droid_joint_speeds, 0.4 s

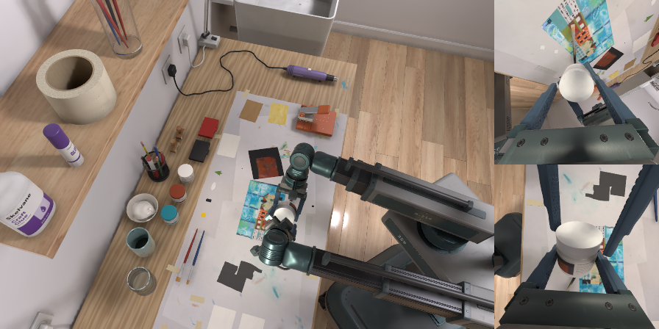R joints 54 30 30 26 -92 86, 400 -474 101, 33 29 -90, 65 -76 0, 66. L joints -46 163 153 43 -92 -122, 422 -455 141, -52 -45 -73, 29 -89 34, 80. Torso joints 587. Camera 741 -158 1252, -25 -41 -88, -87 50 1

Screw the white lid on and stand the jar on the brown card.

[0.15, 0.007, 0.007, -0.16, 0.18, 0.10, 0.30, 0.17, -0.028, -0.027, 0.36, -0.05, -0.06, 0.00, 0.001]
